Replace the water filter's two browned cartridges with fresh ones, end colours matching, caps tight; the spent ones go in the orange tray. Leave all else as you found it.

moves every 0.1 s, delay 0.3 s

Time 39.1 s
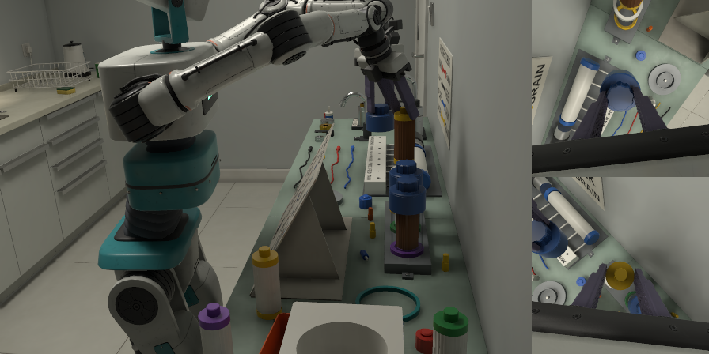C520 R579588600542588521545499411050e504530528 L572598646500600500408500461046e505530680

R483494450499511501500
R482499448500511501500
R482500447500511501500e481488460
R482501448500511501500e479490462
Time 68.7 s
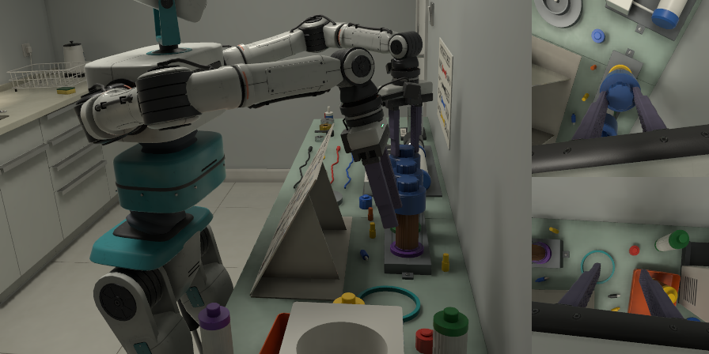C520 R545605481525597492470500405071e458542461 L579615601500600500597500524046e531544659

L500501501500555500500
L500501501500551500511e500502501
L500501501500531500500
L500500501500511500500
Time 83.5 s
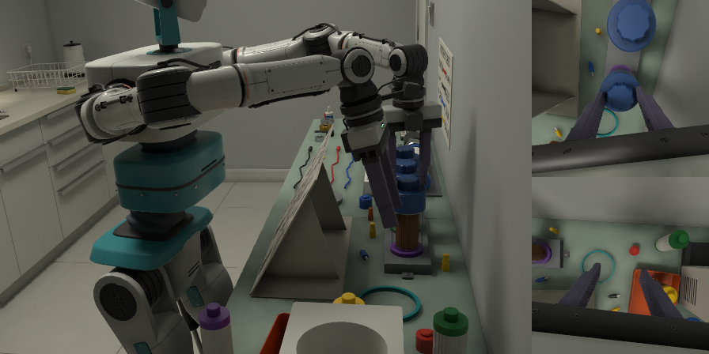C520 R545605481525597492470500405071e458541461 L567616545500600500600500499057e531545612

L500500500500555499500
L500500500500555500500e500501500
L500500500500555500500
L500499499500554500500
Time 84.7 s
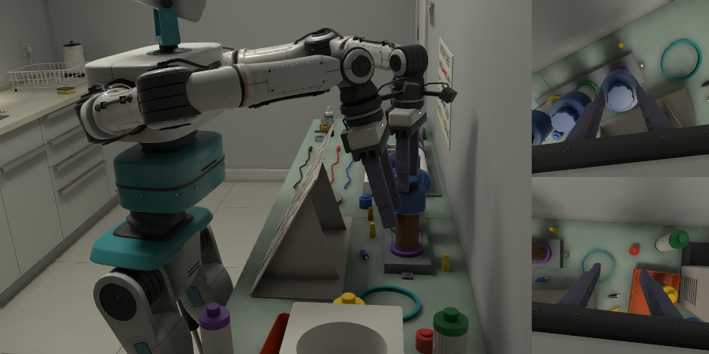C520 R545605481525597492470500405071e458542461 L567616545500600500452500412057e532548612

hold
hold
hold
L500500500500496500500
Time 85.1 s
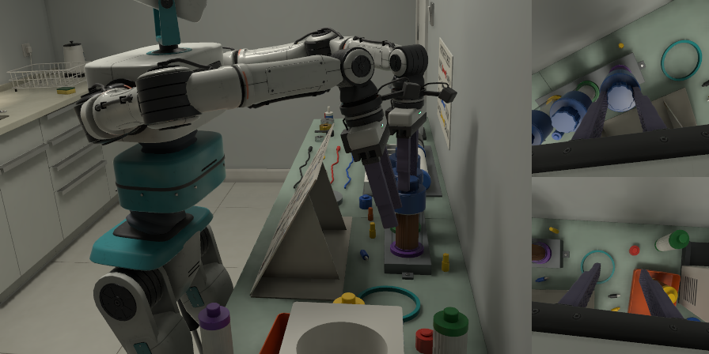C520 R545605481524597492470500405071e458542461 L567616545500600500452500412046e532548612

L500500500500476500500
L500500500500456500500
L500500500500447500500e499496500
L500500500500446500500
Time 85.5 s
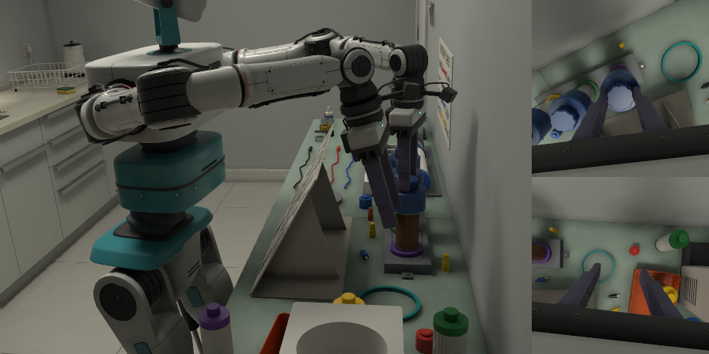C520 R545605481524597492470500405071e458542461 L567616545500600500458500409046e532548612

L500500500500445500500
L500500500500445500500e499496500
L500500500500445500500
L500500500500445500500
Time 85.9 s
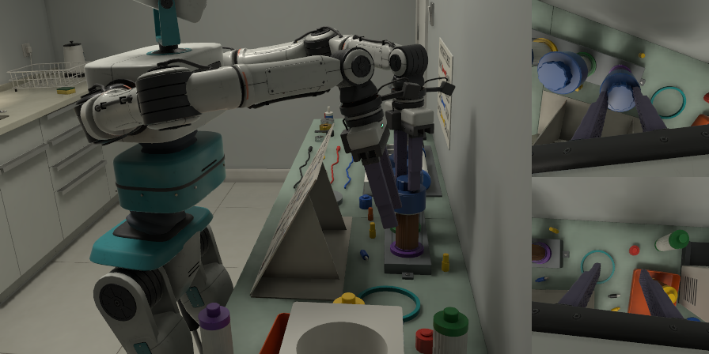C520 R545605481524597492469500405071e458542461 L567615545500600500536500407046e532547612

L500500500500446500500e498494500
L500500500500446500500
L500500501500445500500
L500500501500445500500
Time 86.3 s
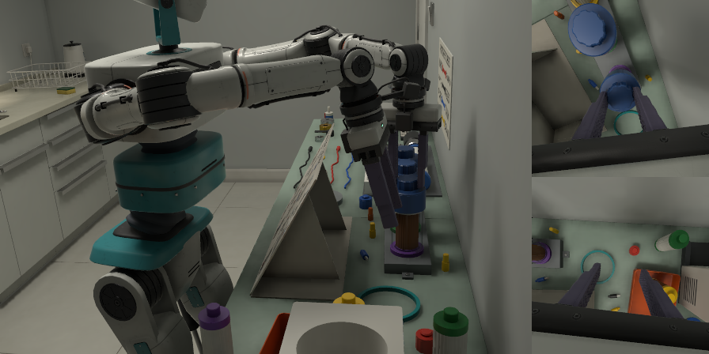C520 R545605481525597492469500405071e458542461 L567615545500600500589500455046e531547611

L500500500500445500500e498495500
L500500500500445500500
L500500500500445500500
L499500500500445500500e498494500
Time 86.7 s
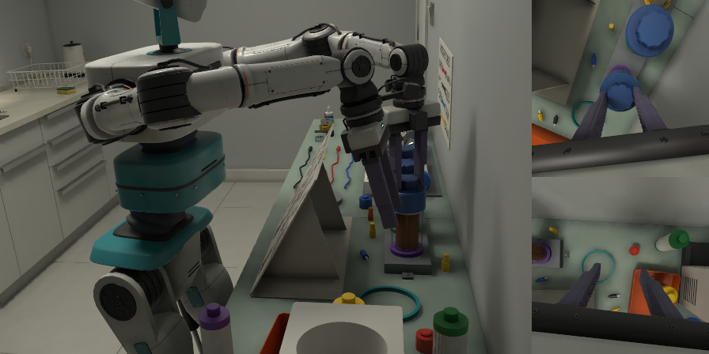C520 R545605481524597492470500405071e458542461 L567615545500600500589500545046e531545611

L499500500500445500500
L499500500500446500500
L499500500500446500500e498495500
L499500500500449500511
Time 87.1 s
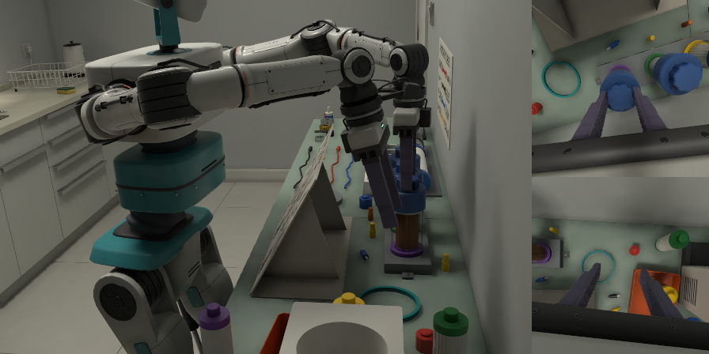C520 R545605481524597492470500405071e458542461 L567615545500600500525500597046e530543610

L499500500500468500500
L499500500500489500500
hold
hold
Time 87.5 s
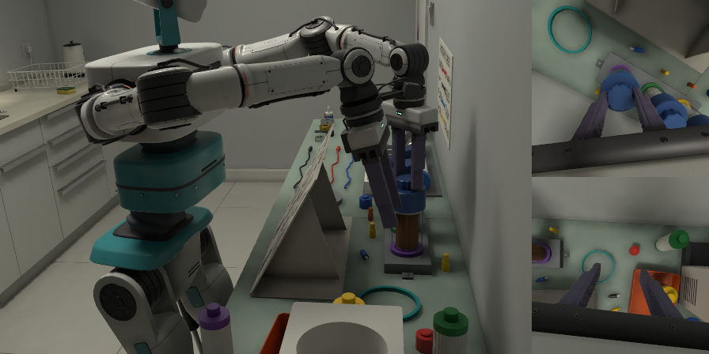C520 R545605481524597492470500405071e458542461 L567615545500600500451500587046e529541610

hold
L501500500500523500500
L501500500500547500500e501503500
L500500500500554500500
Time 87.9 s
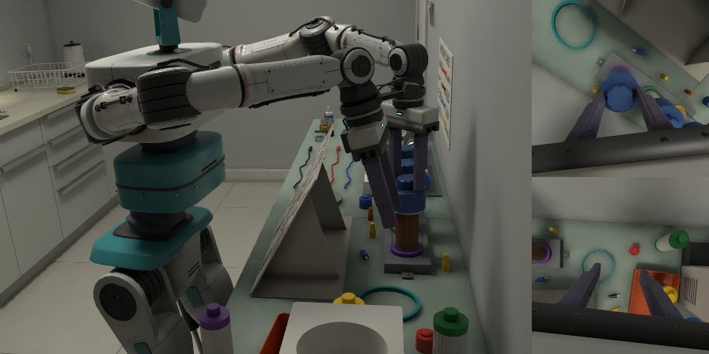C520 R545605481524597492470500405071e458542461 L567615545500600500448500585057e529541610

L500500500500554500500
L500500500500555500500e501504502
L500500500500555500500
L500500500500555500500e501503500
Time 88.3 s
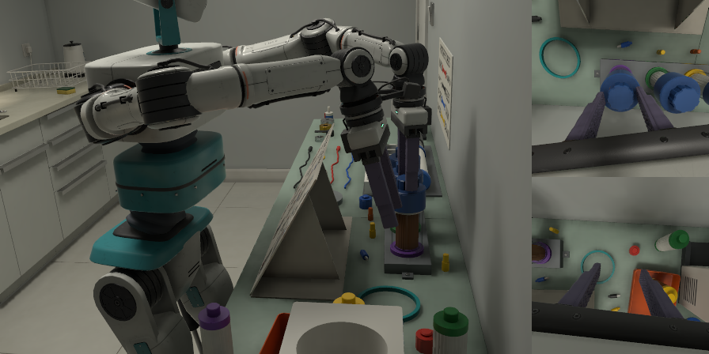C520 R545605481525597492470500405071e458542461 L567615545500600500501500600057e530542610

L500500500500555500500
L500500500500555499500
L500501500500555500500e500502502
L500500500500554500500
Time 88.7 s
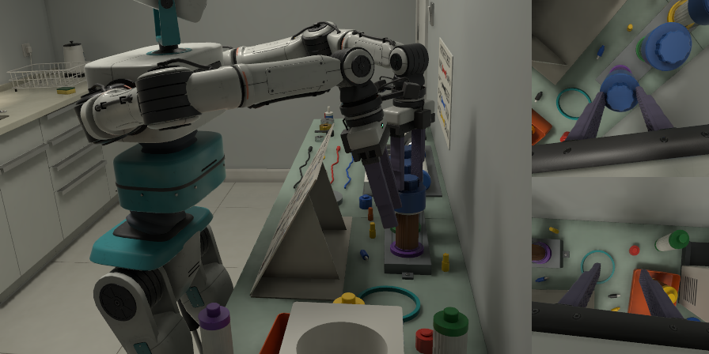C520 R545605481524597492470500405071e458542461 L567615545500600500582500558057e531544611

L500499499500554500500
L500500500500555500500e500502500
L500501500500555500500
L500500500500555499500
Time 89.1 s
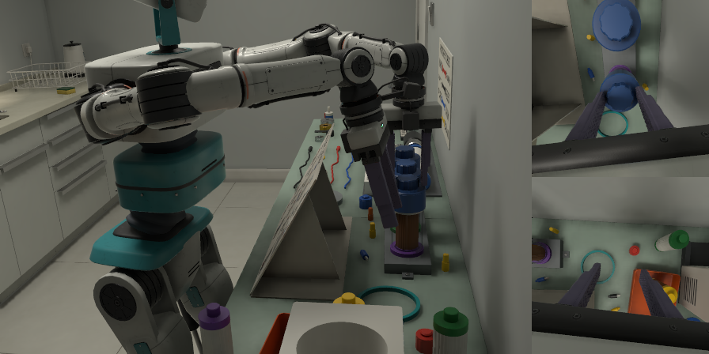C520 R545605481525597492470500405071e458542461 L567615545500600500598500479057e531545612

L500500500500555499500
L500500500500554500500e500500500
L500500500500554500500
L500499500500555500500
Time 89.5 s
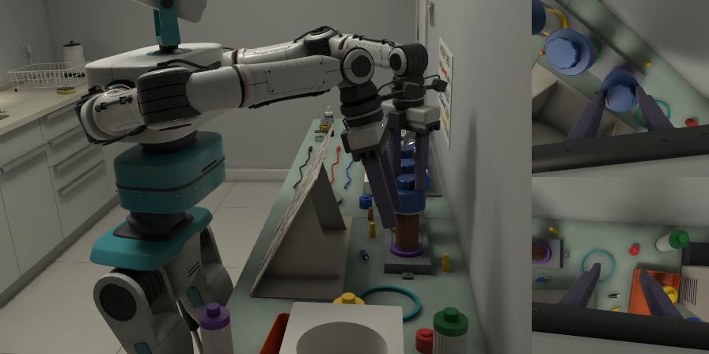C520 R545605481524597492469500405071e458542461 L567615545500600500549500413057e531547612

L500500500500551500477
L500501500500531500500
L500501500500511500500
L500500500
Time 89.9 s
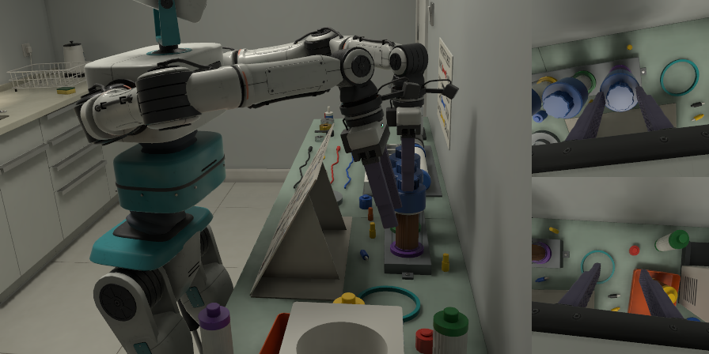C520 R545605481525597492470500405071e458542461 L567615545500600500478500402057e532548612

hold
hold
L500499500500496500500e499496501
L500499500500476500500e499495500
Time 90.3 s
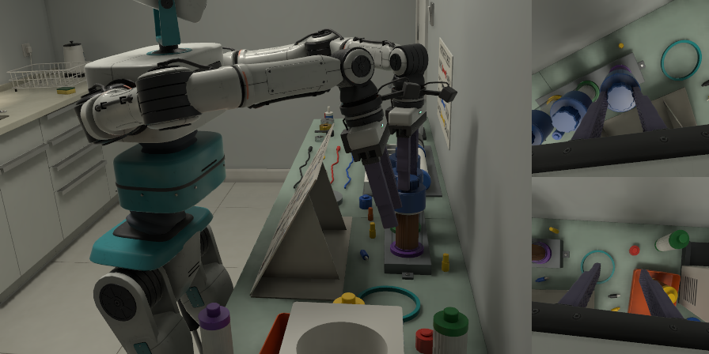C520 R545605481524597492470500405071e458542461 L567615545500600500452500412047e532549612

L500499500500456500500
L500499500500447500500
L500499500500445500500e499495500
L500499500500445500500
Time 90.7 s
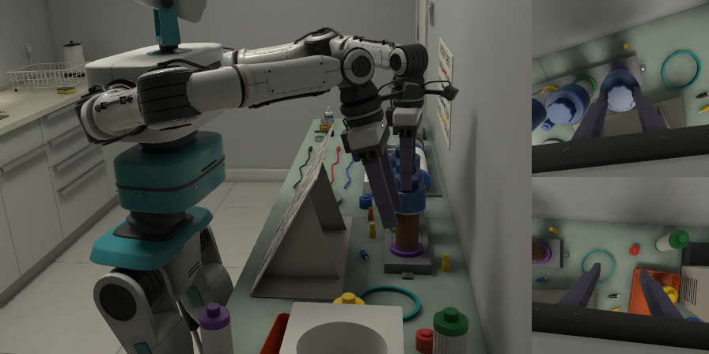C520 R545605481524597492470500405071e458542461 L567615545500600500475500403046e532548612

L500499500500446500500
L500499500500446500500e499496500
L500498500500445500500
L500498500500445500500
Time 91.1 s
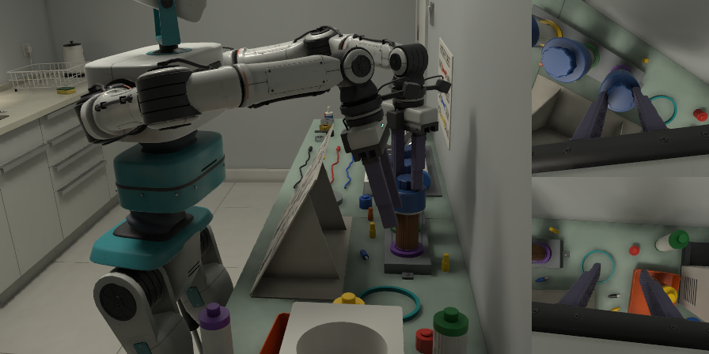C520 R545605481525597492470500405071e458542461 L567615545500600500555500416046e531547612

L500498500500445500500e498495500
L500498500500445500500
L500498500500445500500
L500498500500445500500e498494499
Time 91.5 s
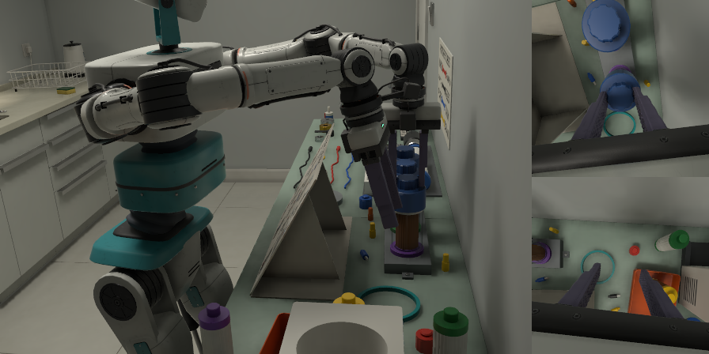C520 R545605481524597492470500405071e458542461 L567615545500600500599500484046e531546611

L500498500500445500500
L500498500500445500500
L499498500500446500500e498494500
L499498500500446500500
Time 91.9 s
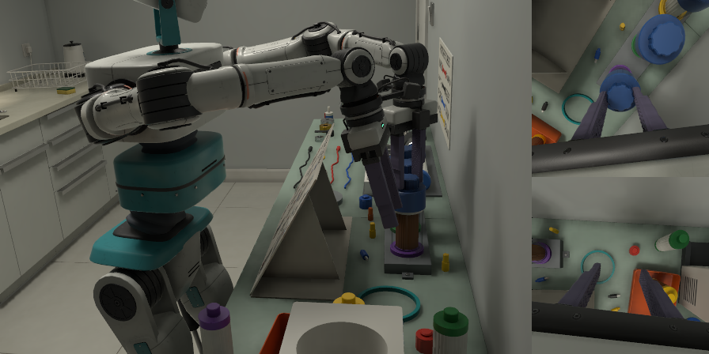C520 R545605481524597492469500405071e458542461 L567615545500600500584500555046e531544611

L499497500500445500500
L499497500500445500500e497493500
L499497500500445500500
L499496500500445500500
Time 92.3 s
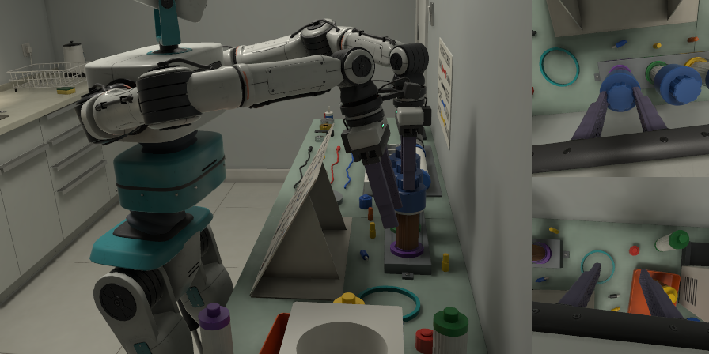C520 R545605481524597492470500405071e458542461 L567615545500600500505500600046e530542611

L499495500500445500500e497492499
L500496500500445500500e496491498
L500498500500449500500e497494498
L500499500500469500500
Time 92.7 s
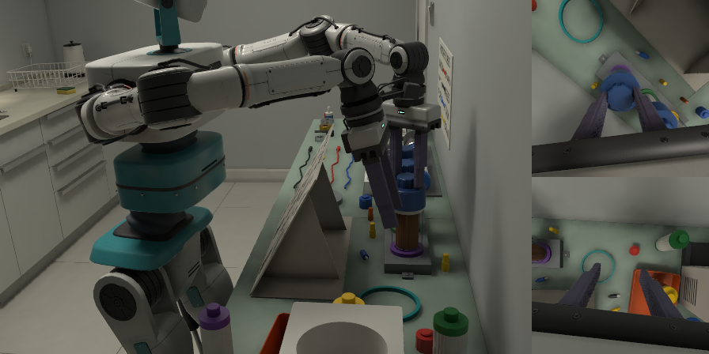C520 R545605481524597492470500405071e458542461 L567614545500600500429500570046e529540610

hold
L500500501500499500500
hold
hold
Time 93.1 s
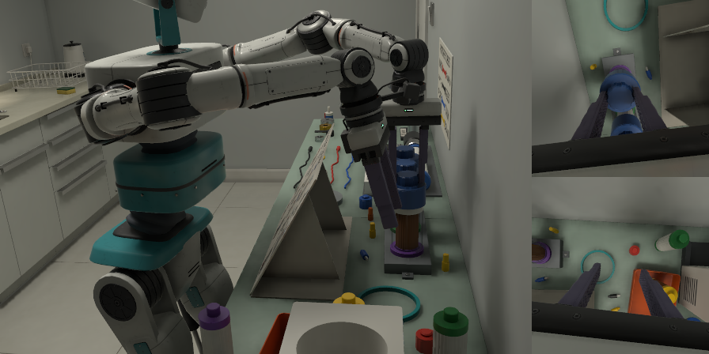C520 R545605481524597492470500405071e458542461 L567613545500600500402500519046e528537609

hold
L500489500
R500500502 L500477501
R503501510500498500500 L499465506
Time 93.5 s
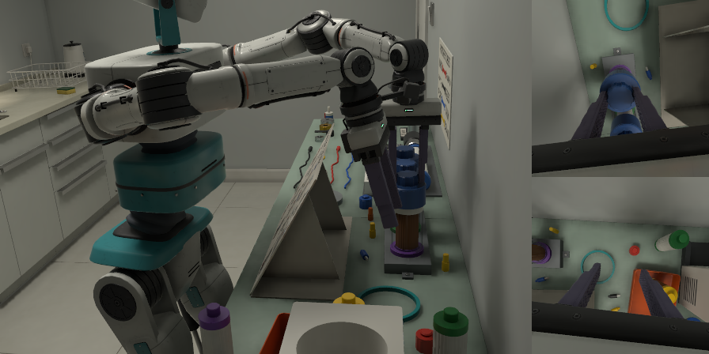C520 R545605481524597492470500405071e458542461 L567613545500600500402500519046e528537609

R507502520500496500500 L498462514500499500500
R511503534500493500500 L497471530500498500500e499477531
R514504545500491500500 L496484545e501478546
R516504549500490501500 L495494552500498501500e500484553
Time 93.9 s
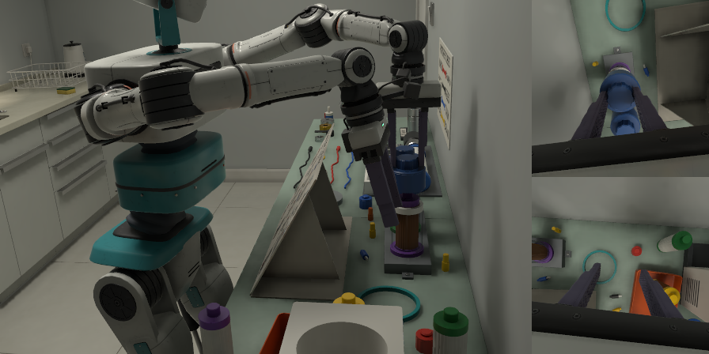C520 R546605484525597492471500404071e459542462 L567602547500600500402501519046e527534611

R516504549500490500500 L495498554
R516505548500490500500 L495499553501498501500
R516504548500490500500 L494499552501498501500
R516504549501490499500 L495499553501498500500e489497547
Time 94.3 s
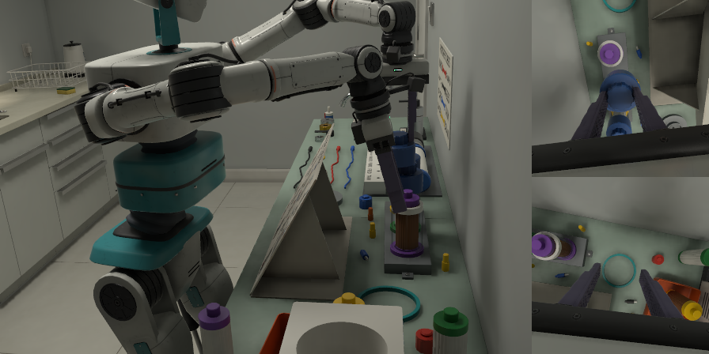C520 R553607504524597496485499401071e469542470 L565595567501600499401501516046e527525629

R516505549501490499500 L495499553500498500500e486498546
R516504548500490499500 L495499552500498501500
R515504547500491499500 L495499551501498501500
R512503537500493499500 L496499541
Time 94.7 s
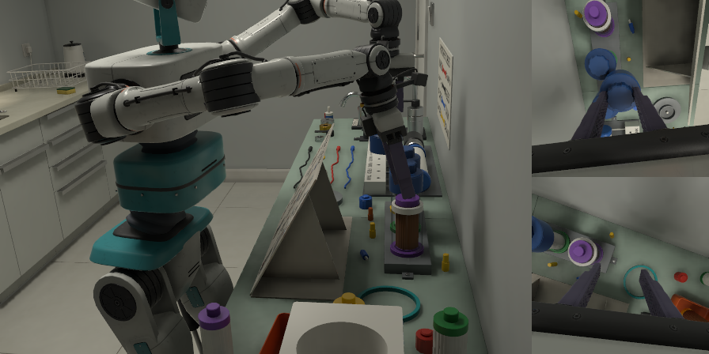C520 R561609525525597500500500400071e479543482 L564595590501600500401501513046e525523652

R508502525500495499500 L497499528501499500500
R504501512 L498499514
hold
hold
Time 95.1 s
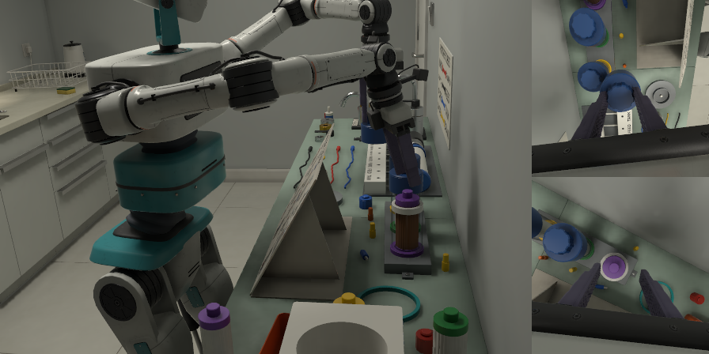C520 R567610543525597503513499401071e487546498 L562595610500600499401500511046e519526671

hold
R500511500
R500522501
R500527500
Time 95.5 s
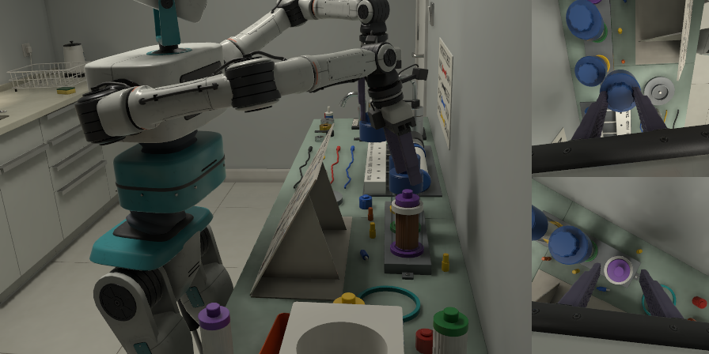C520 R568611545526597503514500401071e488546500 L562595612500600500401500510046e518526673

R500525500
R500519500501499500500 L500500500
R500512500
R500506500500500500500
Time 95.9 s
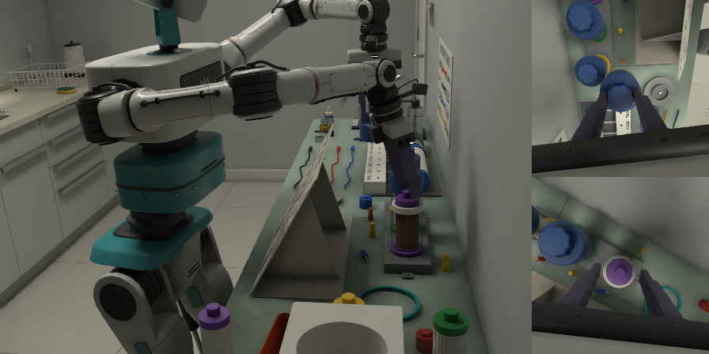C520 R568618545526597503514500401071e489550500 L562595612500600500401500510046e518526673

hold
R500500500
R500499500500500500465
hold
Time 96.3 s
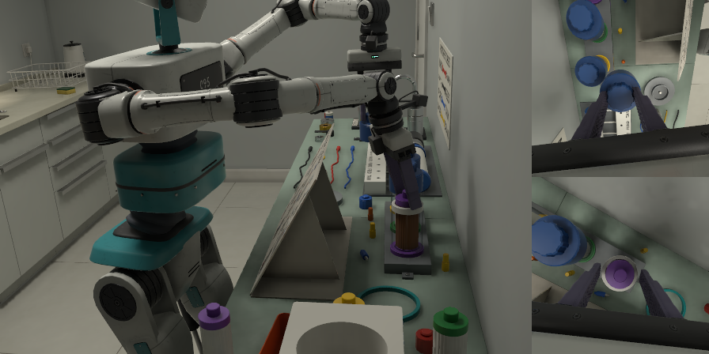C520 R568624545526597504514500401071e489553499 L562595612500600500401500510046e518526673

R500500500
hold
hold
hold
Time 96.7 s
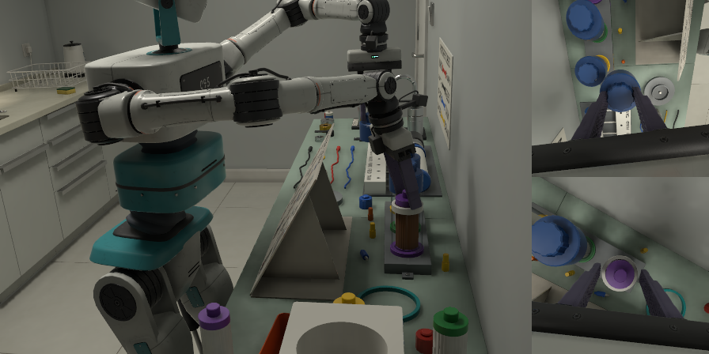C520 R568624545526597504514500401071e489553499 L562595612500600500401500510046e518526673

hold
hold
R500488500
R500474500
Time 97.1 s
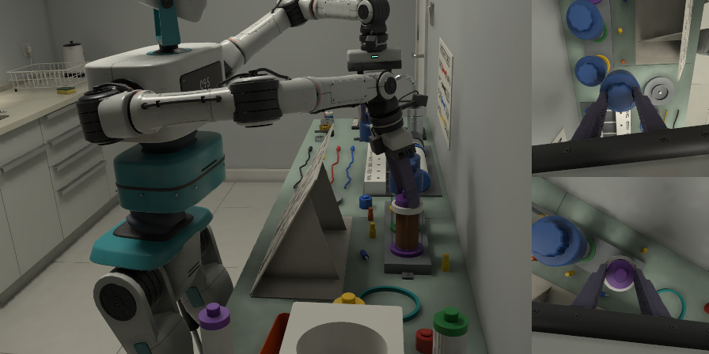C520 R568624545526597504514500401050e489553499 L562595612500600500401500510046e518526673

R500459500
R500449500
R500444500
R498447499
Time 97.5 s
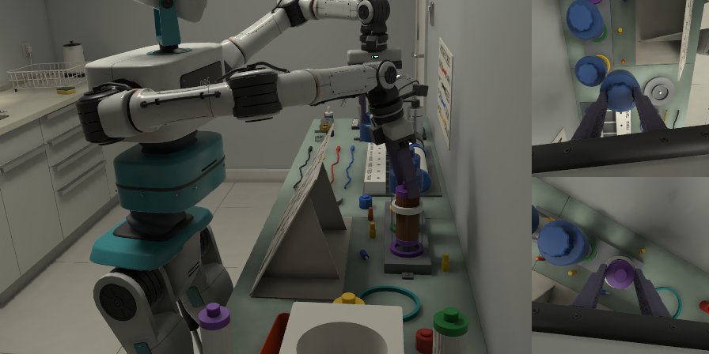C520 R568617545525597504514500401050e489550499 L562595612500600500401500510046e518526673

R492461489500503500500
R484478477500506500500e487482477
R476494465500509500500
R469505458500511500500
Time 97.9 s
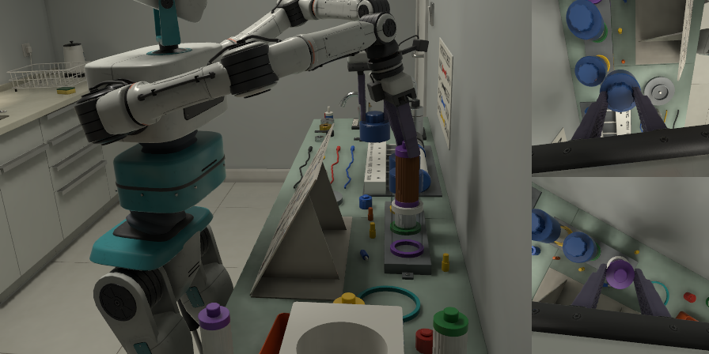C520 R567596545526597504514500401050e487540502 L562595612500600500401500510046e518526673

R467509456500511500500
R467510456500511501500
R468510455500512501500
R468510455500512501500
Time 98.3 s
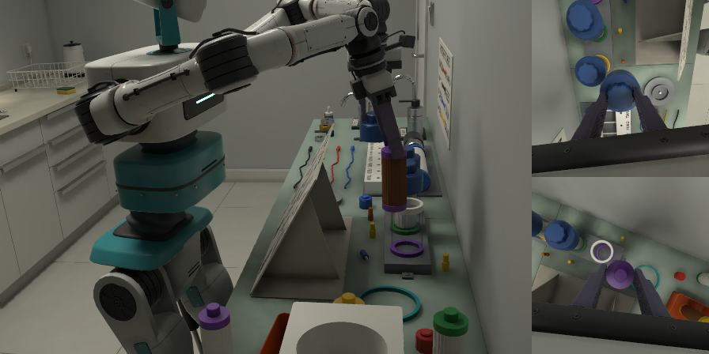C520 R555592529527596500499500400050e479535486 L562595612500600500401500510046e518526673

R467510455500511501500
R467510455500511501500
R468510456500512501500e464504473
R468510456500512501500e463505476
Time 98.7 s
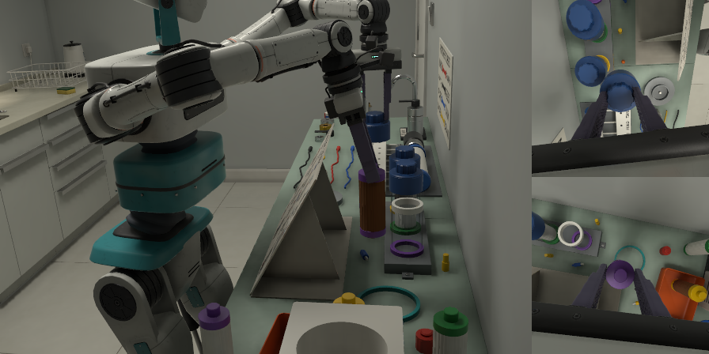C520 R540597509526596495482500402050e465536469 L562595612500600500401500510046e518526673

R468509456500511501500e461507478
R467509456500511501500
R467509456500512500500
R468510456499512500500
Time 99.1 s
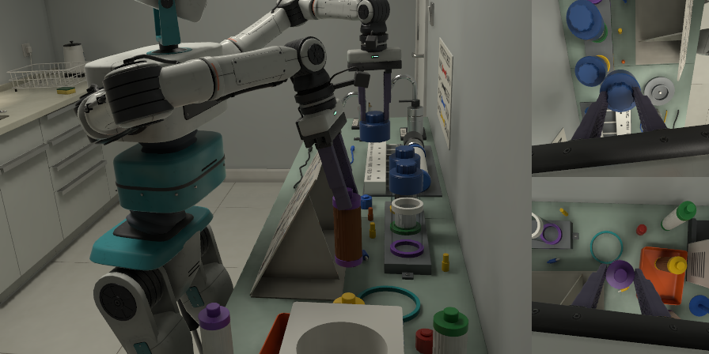C520 R525601490525596491464501407050e448539456 L562595612500600500401500510046e518526673

R467510456499511501500
R468510458500511501500
R475508466500509500500
R482505476500506501500
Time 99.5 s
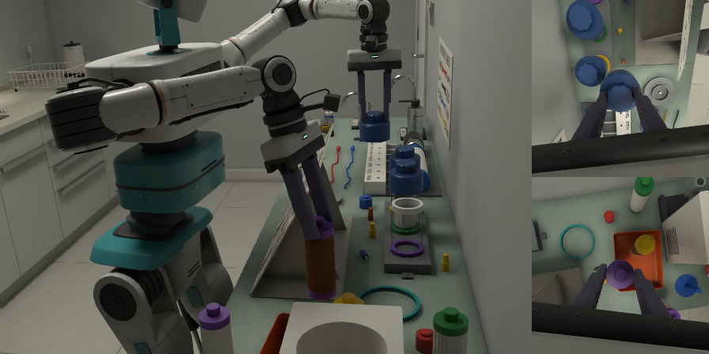C520 R510606471523596487449500414050e429545448 L562595612500600500401500510046e518526673

R491502487
R497500496499501500500
hold
hold
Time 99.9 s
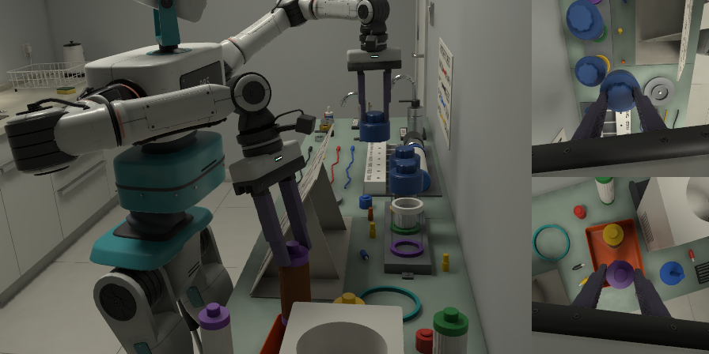C520 R500609457520597485439501421050e415550446 L562595612500600500401500510046e518526673

hold
hold
R501499501
hold
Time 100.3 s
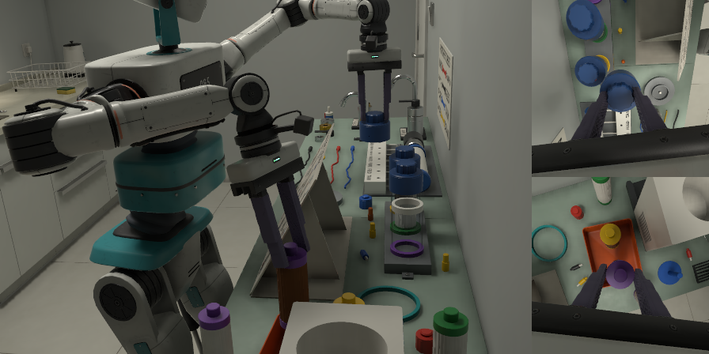C520 R500609457521596484439500421050e414551446 L562595612500600500401500510046e518526673

R501499500
hold
hold
hold
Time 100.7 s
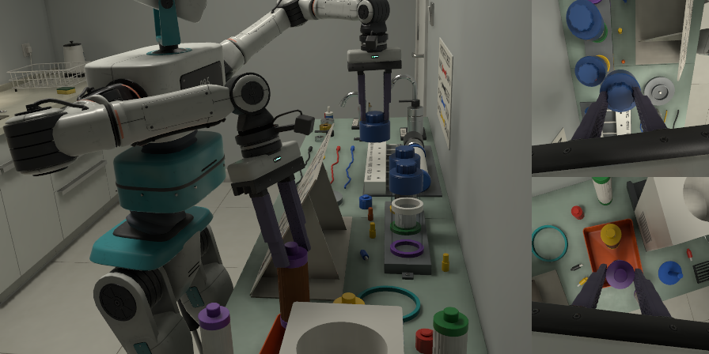C520 R500609457521597484439500421050e415551446 L562595612500600500401500510046e518526673

R499509500
R499520500
R499531500
R499538501e498506499
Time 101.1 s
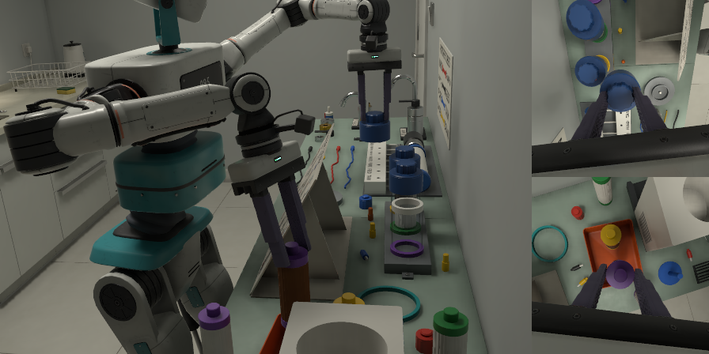C520 R500609457521596484439500421050e415550446 L562595612500600500401500510046e518526673

R498535501
R499526500
R499516500
R500509500500500500526
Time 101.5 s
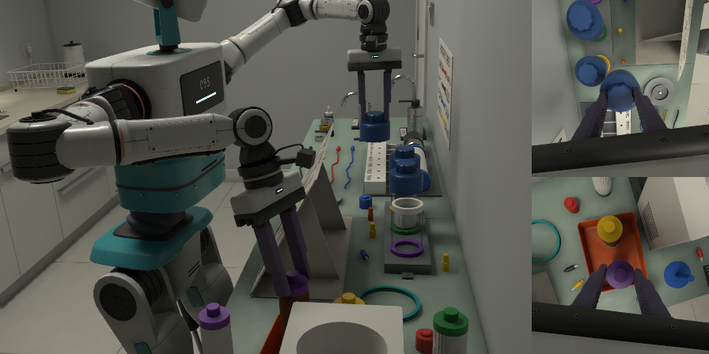C520 R500624458521596484439500421050e414553446 L562595612500600500401500510046e518526673

hold
hold
hold
hold
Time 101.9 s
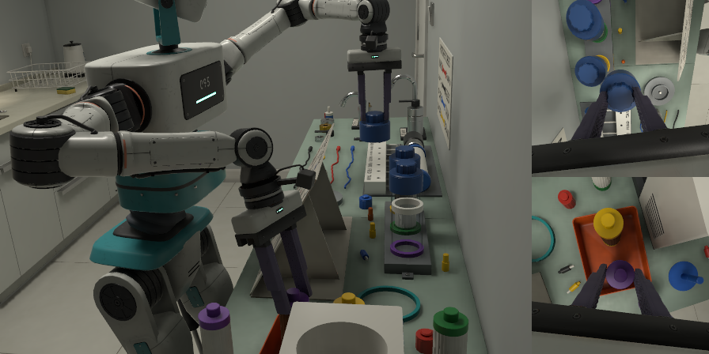C520 R500630457521596484439500421053e415555446 L562595612500600500401500510046e518526673

hold
R500490500
R498479500500501500500
R491472498500502500500
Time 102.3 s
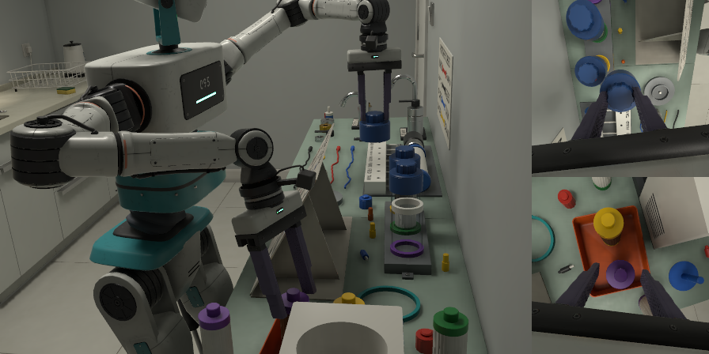C520 R500630457521596484439500421076e415555446 L562595612500600500401500510046e518526673

R482472496501505500500
R467483493501509500500
R454495490500512501500
R449500488500513501500
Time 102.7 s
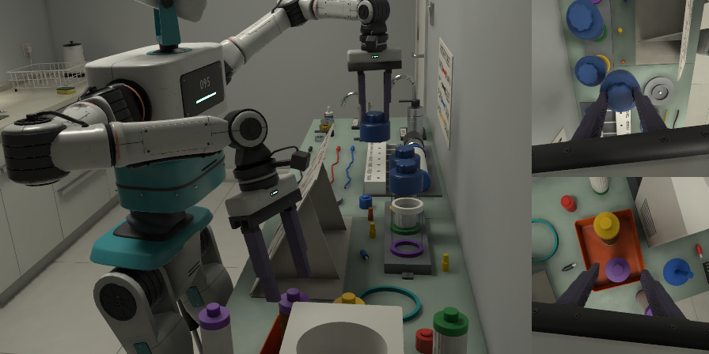C520 R497621457520596483437500423076e412554446 L562595612500600500401500510046e518526673

R451502489500512500500
R460502492500510500500
R472501494500508501500
R486501497
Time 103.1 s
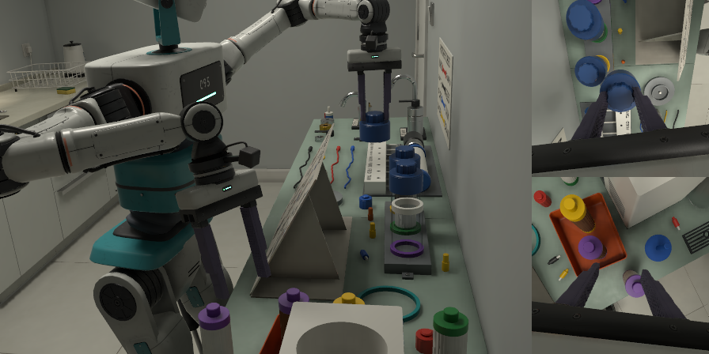C520 R480618454518597481425501433076e395559448 L562595612500600500401500510046e518526673

hold
hold
hold
R500511501e499504501
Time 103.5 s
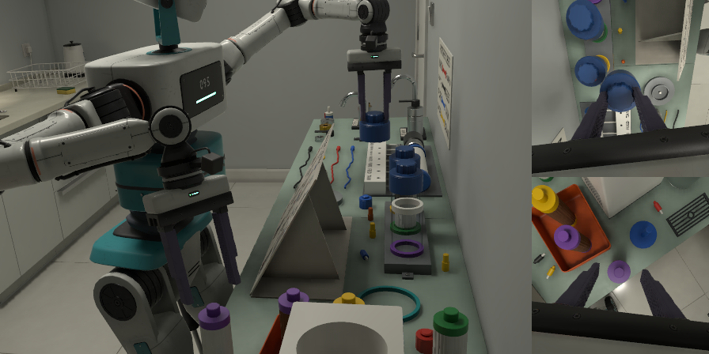C520 R467619451515597479418501442076e383563453 L562595612500600500401500510046e518526673

R500522501
R501524500
R500521500
R500516501
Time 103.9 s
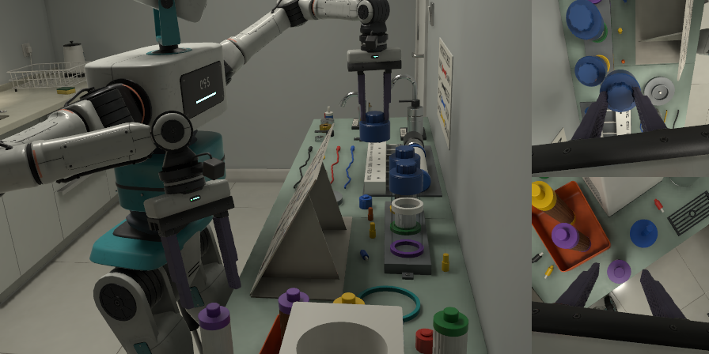C520 R467621452515597479418500442076e383564453 L562595612500600500401500510046e518526673

R500510501
R500505500
hold
hold
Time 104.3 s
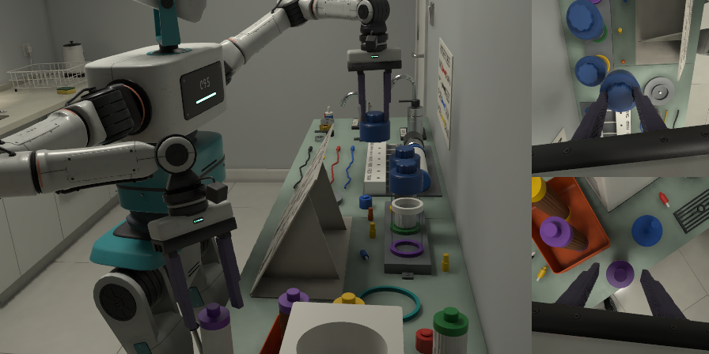C520 R467630452515597479418500442076e383564453 L562595612500600500401500510046e518526673

R500500500500500500461
hold
hold
hold
